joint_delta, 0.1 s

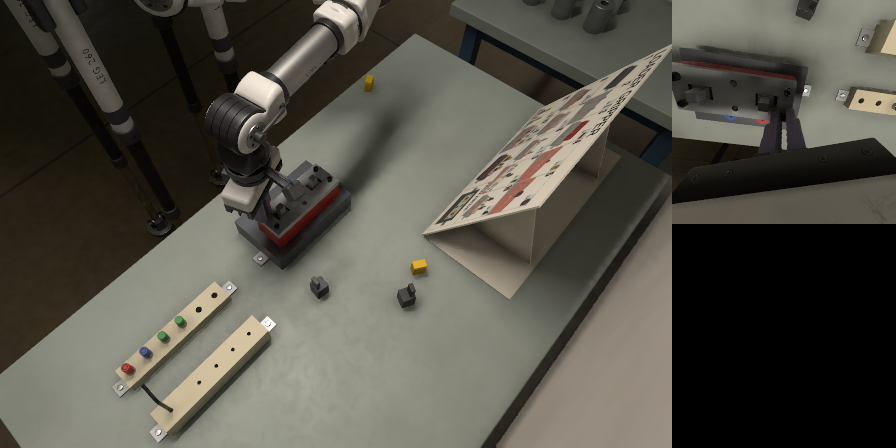R joints -39 95 88 122 85 89 76, 618 -154 102, 0 1 -100, 36 -93 -1, 8. Torso joints 664. Base. Camera 1019 -389 823, -35 36 -87, 74 67 -2

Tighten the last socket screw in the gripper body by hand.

R502490496497503509791492
